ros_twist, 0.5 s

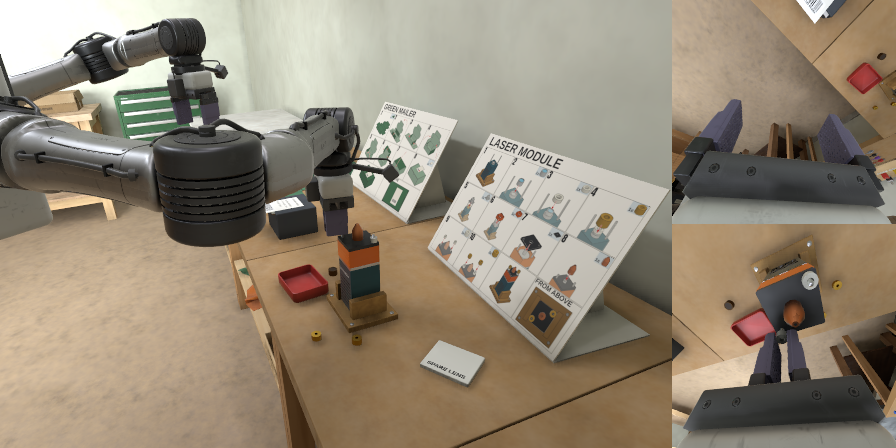R 416 -495 175, 0 0 -100, -65 -76 0, 12. L 441 -80 330, 0 0 -100, 0 -100 0, 94. Base. Camera -128 -963 495, 69 60 -40, 63 -77 -6

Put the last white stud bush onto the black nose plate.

right_twist: {linear: {x: 0.000, y: 0.000, z: -0.019}, angular: {x: 0.01, y: -0.01, z: 0.00}}
right_gripper: {position: 0.027}
left_twist: {linear: {x: 0.000, y: 0.000, z: 0.000}, angular: {x: 0.00, y: 0.00, z: 0.00}}
left_gripper: {position: 0.094}
cmd_vel: {linear: {x: 0.000, y: 0.000}, angular: {z: 0.000}}
